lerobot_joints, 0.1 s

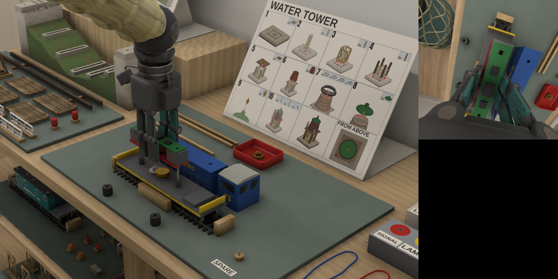R joints 143 -1 41 95 -27 -59 119, 686 132 111, -1 0 -100, 93 37 -1, 33. Torso joints 439. Camera 393 -1005 734, 29 84 -46, 94 -33 -1
{"j1.pos": 143.1, "j2.pos": -1.2, "j3.pos": 41.5, "j4.pos": 94.6, "j5.pos": -26.6, "j6.pos": -58.6, "j7.pos": 118.6, "grip.pos": 30, "t1.pos": 439.4}

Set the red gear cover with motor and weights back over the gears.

{"j1.pos": 142.7, "j2.pos": -0.9, "j3.pos": 41.8, "j4.pos": 94.8, "j5.pos": -27.3, "j6.pos": -58.4, "j7.pos": 119.1, "grip.pos": 1, "t1.pos": 439.2}
